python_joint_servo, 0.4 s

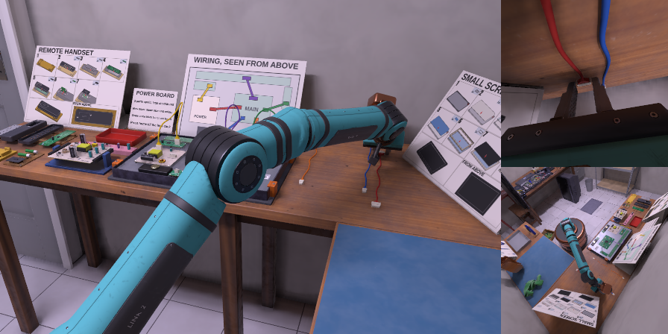R joints 22 45 55 33 42 -47, 1156 -347 816, 72 10 -69, -14 99 0, 26. Base. Camera -105 -508 1347, 81 40 -44, 44 -90 -1
arm.servo_j([0.376, 0.786, 0.960, 0.571, 0.727, -0.822])
arm.gripper.move(0.026)
base.move(0.000, 0.000, 0.000)

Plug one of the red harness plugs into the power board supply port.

arm.servo_j([0.376, 0.786, 0.958, 0.570, 0.729, -0.819])
arm.gripper.move(0.000)
